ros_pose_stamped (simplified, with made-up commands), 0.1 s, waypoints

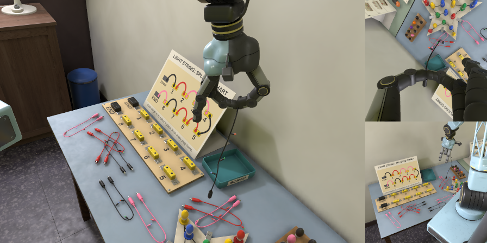R 511 -427 408, 16 -27 -95, -26 92 -30, 0, tips 0 -10 159, 30 95 176, 0 7 162, -30 94 177. Base. Camera -15 -559 751, 70 36 -61, 52 -85 9
pose: {position: {x: 0.5112, y: -0.4271, z: 0.4077}, orientation: {x: -0.144, y: 0.977, z: -0.146, w: 0.061}}
gripper: {position: 0.0000}
thumb: {thumb_x: 0.0000, thumb_y: -0.0101, thumb_z: 0.1586}
index: {index_x: 0.0303, index_y: 0.0947, index_z: 0.1765}
middle: {middle_x: 0.0000, middle_y: 0.0073, middle_z: 0.1615}
ring: {ring_x: -0.0303, ring_y: 0.0943, ring_z: 0.1766}
base: {forward: 0.0000, left: 0.0000, turn_left: 0.000}

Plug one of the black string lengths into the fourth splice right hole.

pose: {position: {x: 0.5109, y: -0.4274, z: 0.4073}, orientation: {x: -0.182, y: 0.965, z: -0.182, w: 0.043}}
gripper: {position: 0.0010}
thumb: {thumb_x: 0.0000, thumb_y: 0.0076, thumb_z: 0.1465}
middle: {middle_x: 0.0000, middle_y: -0.0209, middle_z: 0.1395}
ring: {ring_x: -0.0303, ring_y: 0.0943, ring_z: 0.1759}
base: {forward: 0.0008, left: 0.0000, turn_left: 0.000}
